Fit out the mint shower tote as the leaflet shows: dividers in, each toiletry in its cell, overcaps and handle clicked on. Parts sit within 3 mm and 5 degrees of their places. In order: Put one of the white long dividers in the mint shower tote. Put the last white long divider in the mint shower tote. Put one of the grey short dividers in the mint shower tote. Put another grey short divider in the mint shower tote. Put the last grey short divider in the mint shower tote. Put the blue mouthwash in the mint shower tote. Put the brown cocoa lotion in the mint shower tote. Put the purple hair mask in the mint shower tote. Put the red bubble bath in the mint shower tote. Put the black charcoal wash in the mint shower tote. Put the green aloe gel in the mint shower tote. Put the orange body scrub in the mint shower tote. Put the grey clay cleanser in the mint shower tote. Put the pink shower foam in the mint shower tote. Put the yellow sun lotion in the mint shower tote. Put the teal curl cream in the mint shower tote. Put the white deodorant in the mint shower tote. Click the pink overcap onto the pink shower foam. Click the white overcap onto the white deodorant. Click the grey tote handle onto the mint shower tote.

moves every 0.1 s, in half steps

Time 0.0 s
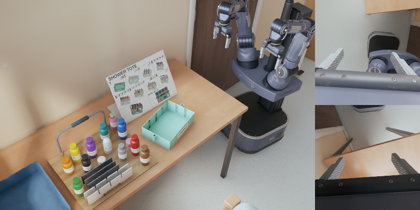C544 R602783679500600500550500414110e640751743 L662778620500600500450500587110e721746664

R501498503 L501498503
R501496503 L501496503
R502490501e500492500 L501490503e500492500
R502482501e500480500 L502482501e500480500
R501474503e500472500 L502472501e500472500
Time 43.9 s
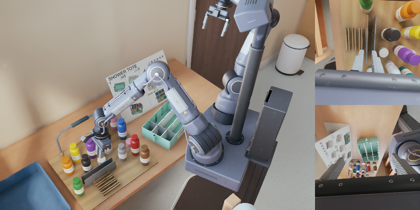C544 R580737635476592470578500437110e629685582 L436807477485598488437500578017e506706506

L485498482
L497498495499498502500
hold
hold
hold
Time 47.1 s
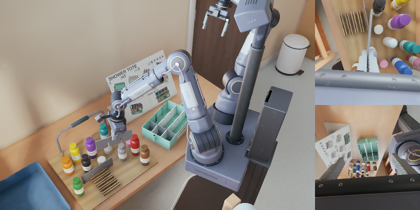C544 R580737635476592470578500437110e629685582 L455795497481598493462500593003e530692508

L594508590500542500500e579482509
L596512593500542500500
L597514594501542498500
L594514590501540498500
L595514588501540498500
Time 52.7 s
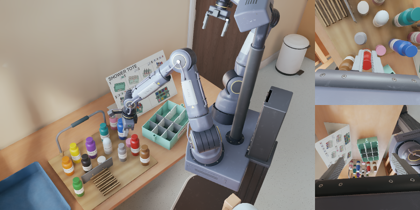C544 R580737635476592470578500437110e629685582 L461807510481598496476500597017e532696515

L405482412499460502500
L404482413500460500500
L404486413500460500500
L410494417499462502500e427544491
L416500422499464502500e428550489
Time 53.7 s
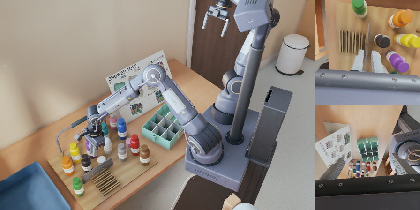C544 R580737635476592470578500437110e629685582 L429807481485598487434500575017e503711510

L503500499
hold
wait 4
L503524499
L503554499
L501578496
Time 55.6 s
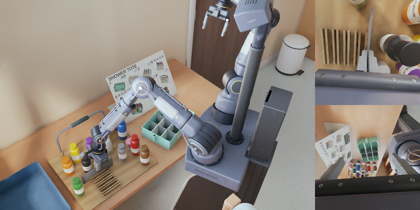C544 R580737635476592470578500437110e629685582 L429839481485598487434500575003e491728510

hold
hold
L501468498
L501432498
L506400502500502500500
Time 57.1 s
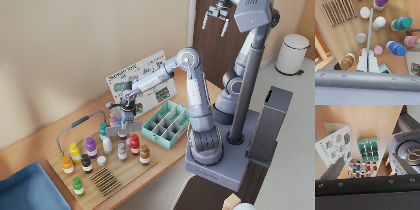C544 R580737635476592470578500437110e629685582 L466796515480598495477500597003e538693514

L597510587500536500500
L599512588500536500500
L601514588500536500500
L597514587501536498500
L597514587501536498500
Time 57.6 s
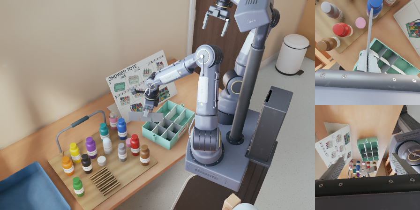C544 R580737635476592470578500437110e629685582 L492800540480598501510501599003e558692516

L599514588503538499500e559510507
L599516588502538501500e558514511
L596518585500536500500e549518512
L596520585501534498500e542520514
L592526583501534498500e538524519
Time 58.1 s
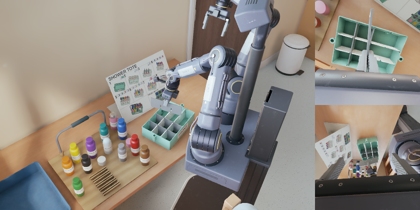C544 R580737635476592470578500437110e629685582 L518805564482598508543500590003e572696519

L584532576502532501500e530528523
L561536552502522501500e518526523
L538534532501514498500e508522521
L515520511
L504506501
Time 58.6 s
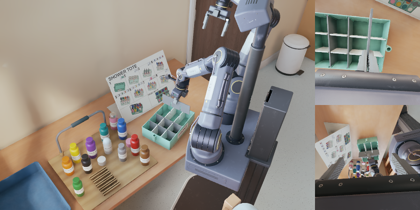C544 R580737635476592470578500437110e629685582 L530813575484598511556500583003e577703525

hold
L501498498
L501502498
L499522497
L499540497
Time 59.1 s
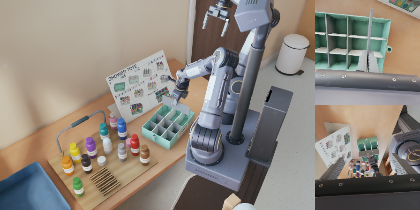C544 R580737635476592470578500437110e629685582 L530816575484598511556500583003e576703526

L499542497
L499532497
L501526498
L501526496
L501532498
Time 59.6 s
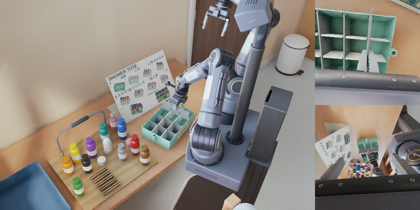C544 R580737635476592470578500437110e629685582 L530826575484598511556500583003e574708531

L501540498
L501548498
L501552498502500501500
L501544498
L501532498
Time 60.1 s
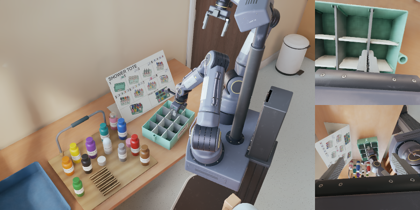C544 R580737635476592470578500437110e629685582 L530838575483598511556500583003e570715537

L501514498
hold
hold
L501500498500500500511
hold
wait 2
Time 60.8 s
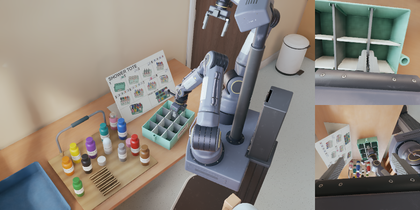C544 R580737635476592470578500437110e629685582 L530839575483598511556500583011e570716538

hold
hold
L501482496
L499454496
L484428491e509458467
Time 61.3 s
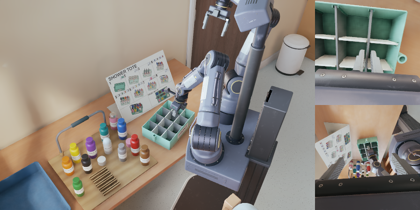C544 R580737635476592470578500437110e629685582 L530835575483598511556500583014e571714536

L456416479499500497500e487448462
L427424467496500494540
L401442456494500492540
L388460450494500492540
L388468450496500494540
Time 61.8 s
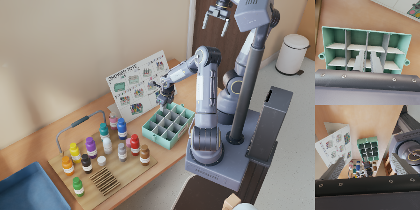C544 R580737635476592470578500437110e629685582 L509818566489599508556500583016e556702527

L386468449496500494539
L384470449494500494500
L384472449494500494500e423504485
L388474450496500492500e425510486
L389474448496500492500
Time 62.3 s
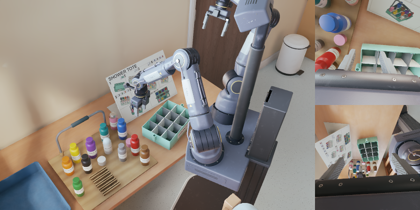C544 R580737635476592470578500437110e629685582 L478810553495600504556500583055e533701522

L392476451496500494500
L408482459495500496500
L434488470497500497500
L461492479499500497500
L484494491
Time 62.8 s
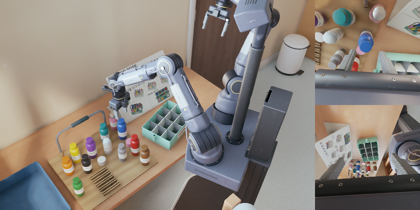C544 R580737635476592470578500437110e629685582 L456806543500600500557500583055e518705518

hold
hold
hold
L499530496
L499558496
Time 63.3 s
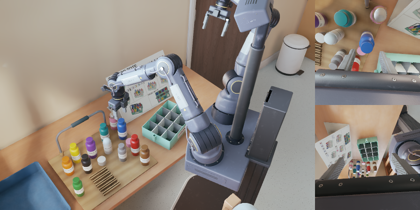C544 R580737635476592470578500437110e629685582 L456808543500600500557500582055e517706518

L499566496
L501554498500500500468
L503532497
hold
hold
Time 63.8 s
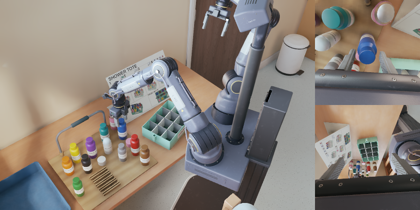C544 R580737635476592470578500437110e629685582 L456820543500600500556500583055e513712521

hold
hold
hold
hold
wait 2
L501472498e513490500
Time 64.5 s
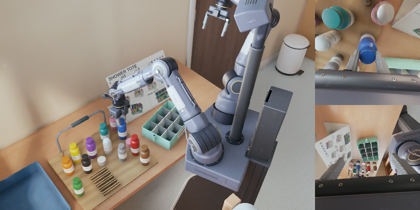C544 R580737635476592470578500437110e629685582 L456819543500600500556500583035e513712521

L503442499
L509412499
L521392501
L545396504
L571412509e572446480
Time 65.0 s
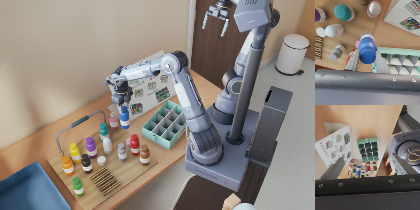C544 R580737635476592470578500437110e629685582 L463795544500600500556500583035e523700515

L592430514
L605448514
L605458514
L597460513
L577468511
